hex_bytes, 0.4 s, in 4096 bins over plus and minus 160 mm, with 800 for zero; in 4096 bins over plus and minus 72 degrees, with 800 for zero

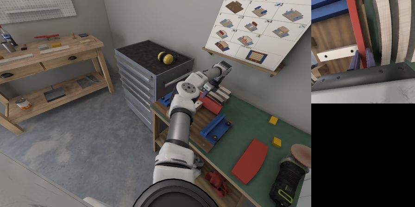R 330 545 625, -14 98 15, 77 1 64, 18. Base. Head 22 45. Camera 662, 0 71 71, 100 0 0

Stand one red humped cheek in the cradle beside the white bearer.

7E57FF879800800800FFF800800800800800
